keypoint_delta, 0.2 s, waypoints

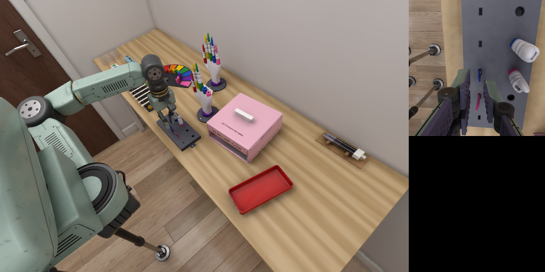R -243 631 575, -7 100 -5, 78 9 61, 15. Base. Camera 1495, -12 79 60, 99 15 0

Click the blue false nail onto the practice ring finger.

R500502500 B500500500
